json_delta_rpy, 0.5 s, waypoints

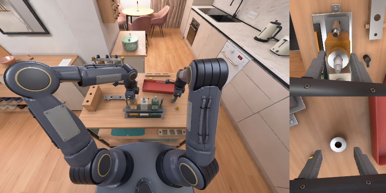R 510 -239 65, -1 0 -100, 97 -24 -1, 58. L 429 79 151, 0 0 -100, 99 -16 0, 45. Base. Head 0 53. Camera 48 0 683, 61 0 -80, 0 -100 0

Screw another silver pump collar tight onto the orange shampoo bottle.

{"right": {"position": {"x": 0.1, "y": 0.1, "z": 0.0}}, "left": {"position": {"x": 0.2, "y": 0.2, "z": 0.7}, "rotation": {"roll": 0.1, "pitch": 0.0, "yaw": 66.0}}, "head": {"pan": 0.1, "tilt": 0.0}}
